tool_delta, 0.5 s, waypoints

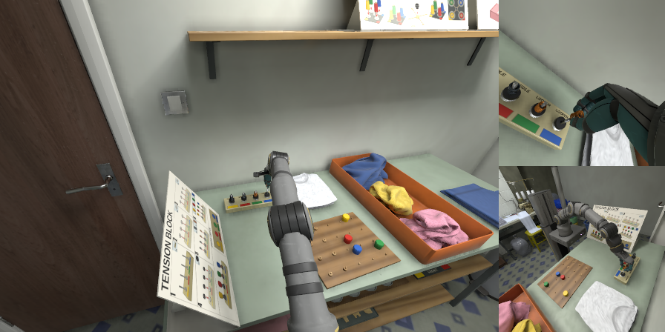R 82 577 718, 0 100 0, -6 0 100, 8, tips 13 29 105, 20 50 105, 6 49 106. Base. Camera 1482, 0 56 83, 100 0 0

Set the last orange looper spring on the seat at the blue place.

R498501505500500500492t499507498i500499500m500495498
